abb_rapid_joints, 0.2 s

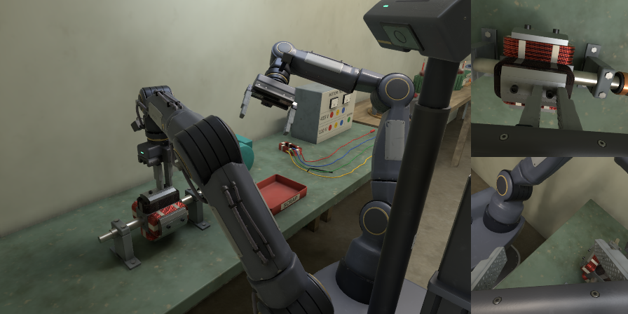R joints 11 18 44 72 24 98 75, 349 -29 330, -36 71 -60, 66 65 37, 110. L joints -12 27 5 67 -21 92 -159, 511 180 167, 0 0 -100, 6 -100 0, 17. Torso joints 318. Base. Camera -183 600 599, 65 -64 -41, -70 -71 1
T_ROB_R: MoveAbsJ [10.5,17.6,44.1,72.1,23.7,98.0,75.0], vmax, fine, tool0;
T_ROB_R: g_MoveTo 110.0;
T_ROB_L: MoveAbsJ [-12.0,27.3,5.5,67.1,-21.5,91.7,-159.2], vmax, fine, tool0;
T_ROB_L: g_MoveTo 17.3;
Set_torso [317.6];
Set_base [0.0,0.0,0.0];

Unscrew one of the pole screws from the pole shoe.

T_ROB_L: MoveAbsJ [-10.7,27.2,7.6,67.2,-22.3,91.9,-171.2], vmax, fine, tool0;
T_ROB_L: g_MoveTo 0.3;
Set_base [0.0,-0.1,0.0];
